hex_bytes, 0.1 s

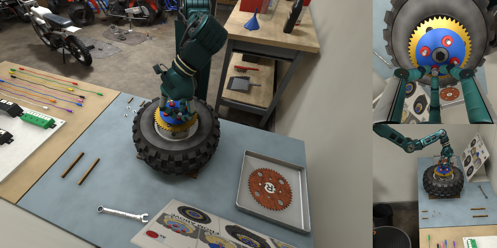R -16 396 371, 0 100 0, 96 0 27, 21, tips 0 -19 152, 17 10 152, -16 9 152. Base. Camera 615, 1 77 64, 100 -1 0

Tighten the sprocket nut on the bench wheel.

8067FE80580A805575D62800800800800800800800800800800800800
